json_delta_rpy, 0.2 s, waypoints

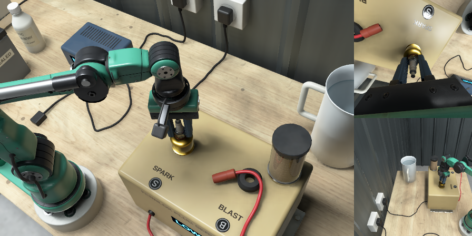R 180 -210 1129, 1 0 -100, -51 86 0, 21. Camera -75 -465 1679, 41 41 -82, 57 -81 -12

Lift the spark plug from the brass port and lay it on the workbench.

{"arm": {"position": {"x": 0.1, "y": 0.1, "z": 2.0}, "rotation": {"roll": -0.6, "pitch": 0.4, "yaw": 28.5}, "grip": 0.00}}
